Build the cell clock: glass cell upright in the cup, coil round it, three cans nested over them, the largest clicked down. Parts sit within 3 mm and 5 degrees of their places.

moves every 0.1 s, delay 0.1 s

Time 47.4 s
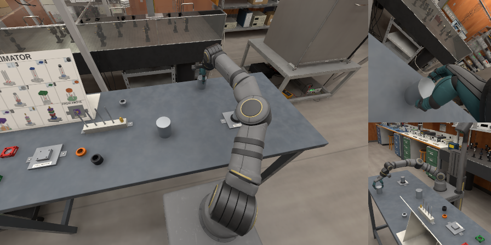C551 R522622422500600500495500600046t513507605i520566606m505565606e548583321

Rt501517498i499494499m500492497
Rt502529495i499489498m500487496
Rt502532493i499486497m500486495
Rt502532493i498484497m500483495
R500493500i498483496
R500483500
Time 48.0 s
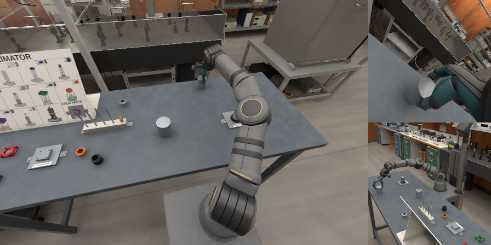C551 R522622422500600500495500600043t513509605i521565606m506564605e548583321

R502467497t503532492i498484496
R504452493500502500500
R510443484500505500500
R516443472500507500500
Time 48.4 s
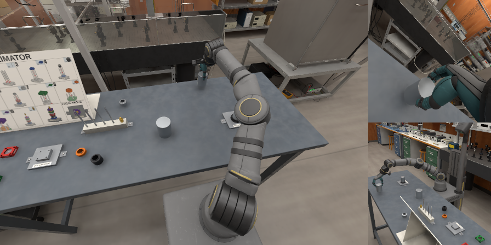C551 R522614421500600500495500600043t513508605i520564605m506563606e546581320

R523450460500509500500
R529463450500510500500
R533475444499511500500
R535487440499511500500
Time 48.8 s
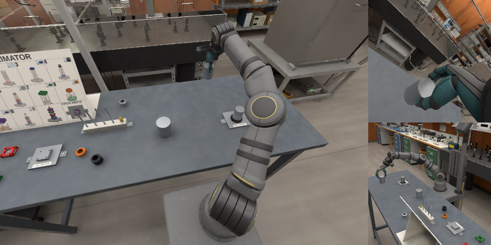C551 R528598411500600501504499600043t513508605i520564605m506563606e551571311

R536494438499511500500
R537499438499511500500
R536501437499510500500e511478432
R536502438498510500500e509486434
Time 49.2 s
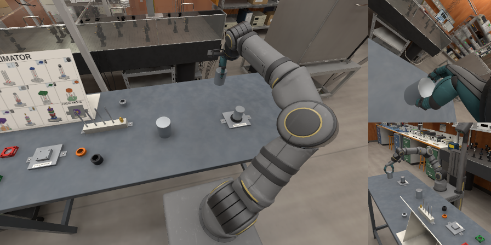C551 R540594391500600501516499599043t513508605i520564605m506563606e558559290

R536503439498509500500e511494437
R535504441499508500500e513502441
R531507448499506500500e515508448
R524511458
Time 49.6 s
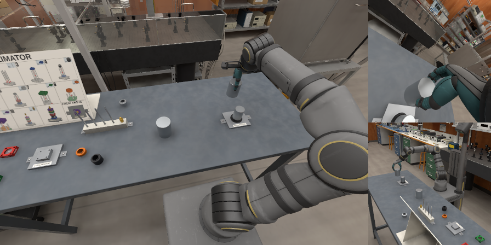C551 R551595372500600500526500596043t513508605i520564605m506563606e562556269

R516514472
R509516485
R504514494
R501509499
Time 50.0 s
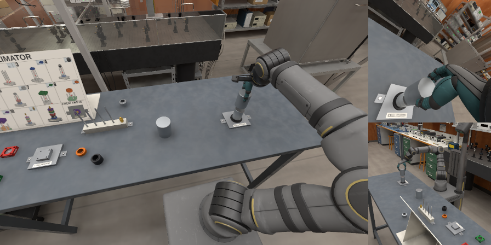C551 R557599361500600500529500596043t513508605i520564605m506563606e565559258

hold
hold
hold
hold
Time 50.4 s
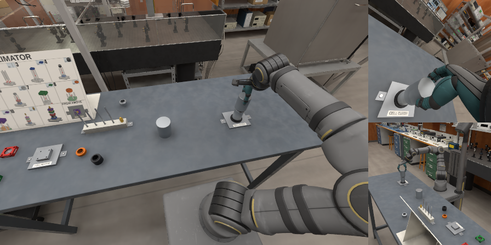C551 R558602360500600500529500596043t513508605i520564605m506563606e565559257

hold
hold
R500500501
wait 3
R500501502
R500504502
R500509502
R500514501
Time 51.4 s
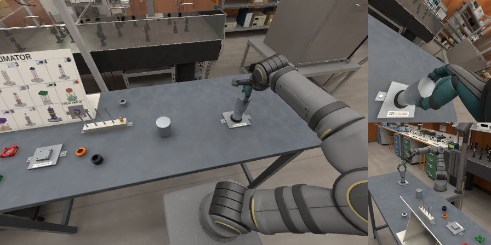C551 R558603360500600500529500596043t513508605i520564605m506563606e565559257

R500521501500500499500
R500526501e501500500
R500529500
R500529500
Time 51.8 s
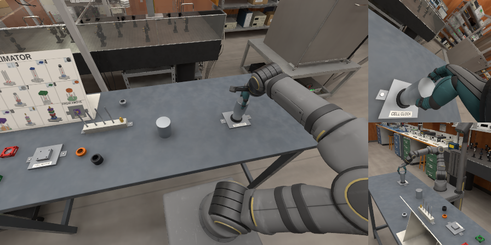C551 R558610361501600500529500596043t513508605i520564605m506563606e565559257

R500524500
R499518501
R499512501
R500507501
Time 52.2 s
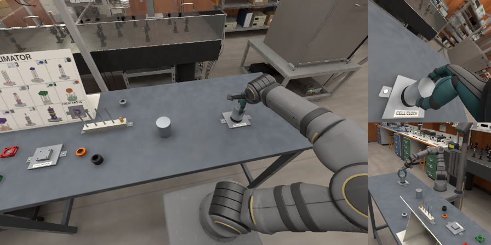C551 R558617361501600500529500596043t513508605i520564605m506563606e564558258

hold
R500501500
hold
hold
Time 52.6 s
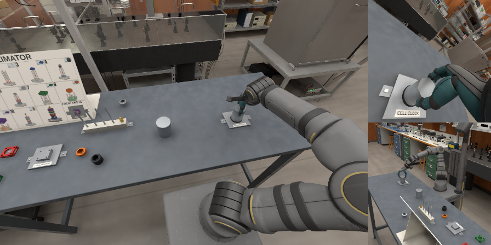C551 R558619361501600500529500596043t513508605i520564605m506563606e564558259

Rt502525496i499488498m499487497
R500499501t500508499i500496499m500496499
R500497501t500499500i500501500m500501500
R500494501t500499500
R500485500t500499500i499502500m500502500
R498477500500499500500t500499500i500502500m500502500
R490471498500497500500t500496500i500506500m500507500e505504495
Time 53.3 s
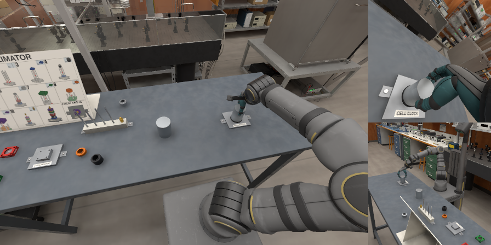C551 R558617361501600500529500596048t513506604i520566605m506565606e564558258

R479469496500494500500t500492500i500511500m500512500e505505496
R462474492500489500500t500489500i500515500m500515500e506505496
R448480489500484500500t500488499i500515500m500516499e506505498
R438488486500480501500t500493499e507505501
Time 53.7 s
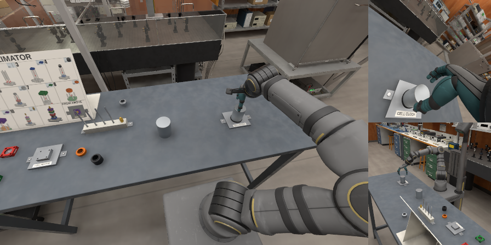C551 R552608359501600500524499597066t513499605i520576606m506576606e565559257

R435493485499478501500i499505499e507504504
R435497485499477501500e507504508
R436499485499476500500e505503512
R437500486500476500500e504502516
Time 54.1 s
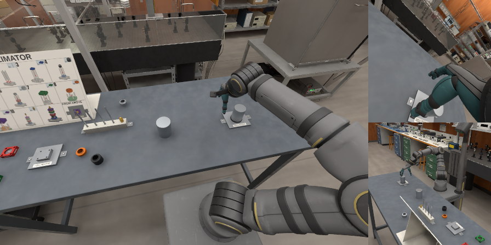C551 R532605355501600500501500600081t513492604i520585606m506587605e567561258

R438500486500476501500e502500519
R437500486500476501500e499498522
R436500485499477501500e495495524
R434501485499477501500e490493527
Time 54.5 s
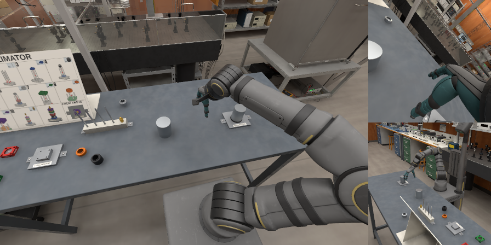C551 R512605350501600500475500597081t513492604i519584606m506587605e568561263

R433501484499478501500e485491527
R435503485500481501500e480488525
R439505486500486501500e475486521
R450510489500491501500e474486515
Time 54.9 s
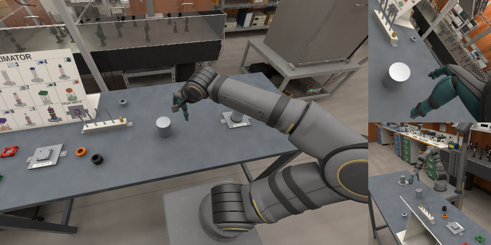C551 R491605345501600500452500588081t513492604i519584606m506587605e564558271

R463514492e476488509
R478516495e483492504
R489516498e490496501
R497511499
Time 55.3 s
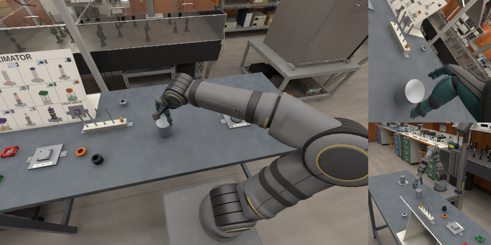C551 R477609342500600500445500584081t513492604i519584606m506587605e556554275

hold
R501502501
hold
hold
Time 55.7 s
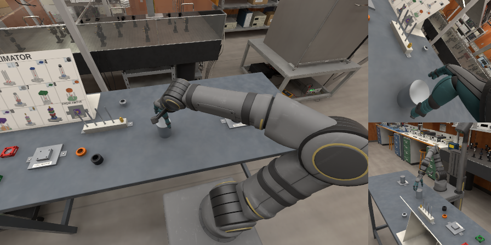C551 R476611342500600500445500584081t513492604i519584606m506587605e555553275

hold
R500508501t500506501i501501499m500497500
R500516501t500508501i501499499m500494500
R500522501i501499499
R500521501t500505500i500500499m500494500
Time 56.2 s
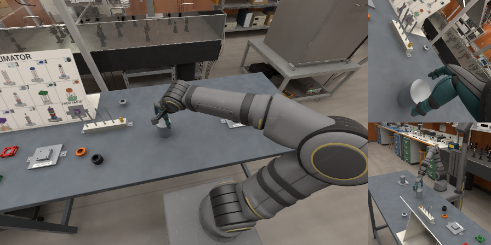C551 R476614342500600500445500584075t513496604i520582606m506584605e554553275

R500515501t500504500i500502499m500495501
R500509501t500504500i500503498m500495500
Rt500505500i500508498m500495500
Rt500505500m500495500
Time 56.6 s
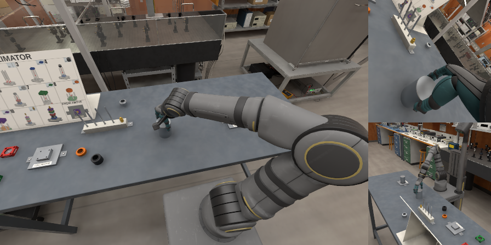C551 R475619342500600500445500584065t513501605i520579607m506578606e552552275

Rt500499500m500495500
Rm500495500
Rt500498500m500495500
Rm500495500
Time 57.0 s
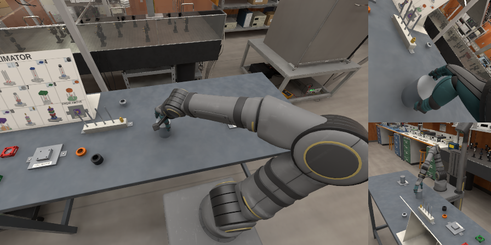C551 R475620342500600500445500584065t513502605i520587605m506571605e552552275

Rt500507501i500497501m500497500
Rt501523499i500489503m499490498
Rt502538493i499481503m499483495
Rt503541490i499481502m499480494
Ri499485501m500476493
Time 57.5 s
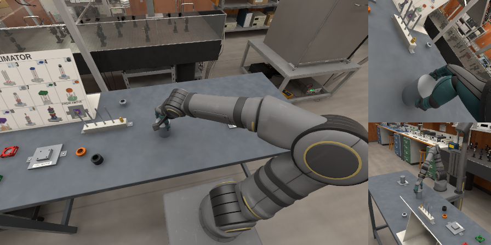C551 R475620342500600500445500584053t513508605i519575608m505572605e552552275

R500500501t502538489i499488500m500474492
R500494501
R500483501
R503467501500502500500e512505500
R508450502500506500500e514505498
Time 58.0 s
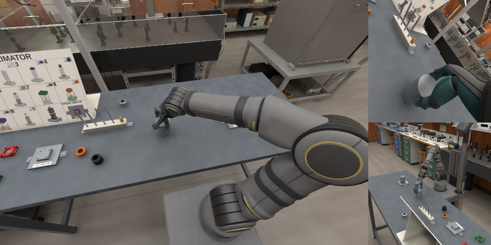C551 R475617342500600500445500584052t514509605i520574608m504571605e552552275

R518441504500511500500e515506495
R530440507500515500500
R544448511500519500500t500537489
R555460513500521500500
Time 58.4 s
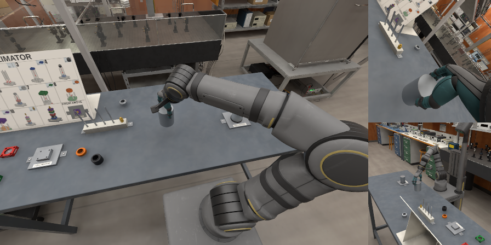C551 R481600343500600500455500589052t514509605i519574608m504571605e557554273

R564473515500523500500e517509481
R569484516500523500500e517509480
R571492517500524499500e514509480
R572497517500525499500e510507480
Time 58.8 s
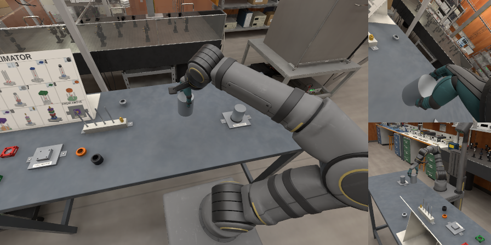C551 R501591348499600500478500598052t513508605i519574608m504571605e562557267

R572499517500525499500e506505481
R572499517500524500500e504503483
R572499517500523500500e501502486
R572500517500522500500e500501490
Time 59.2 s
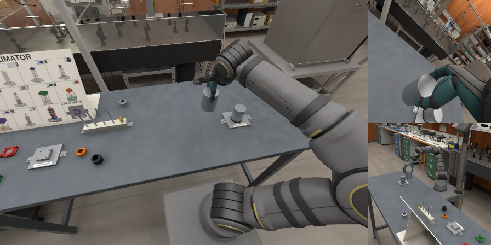C551 R524591353499600500505500600052t513508605i519574608m504571605e565559261

R571501517500519499500e500501493
R569503516500516499500e502502497
R561507514500511499500t500537489
R550511511
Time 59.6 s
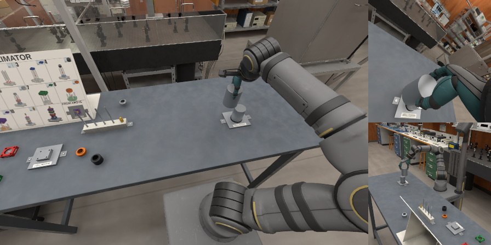C551 R546591358500600500525500597052t513508605i519574608m504571605e566559259

R534515508
R519516505
R508514502
hold
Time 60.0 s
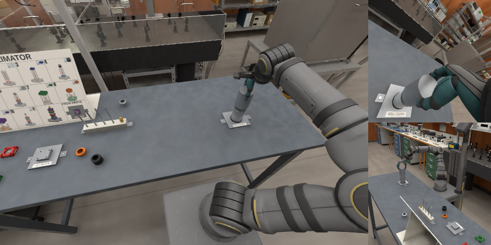C551 R557596360500600500529500596052t511508604i519573608m504572605e567561258

hold
hold
hold
R498501500
R498504499500500499500
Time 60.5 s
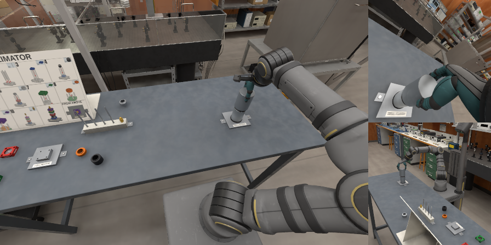C551 R558598360500600500529500596052t511508604i519573608m504572605e567561258

R498509499
R499514499
R499522500e503502499
R500528500e503502499
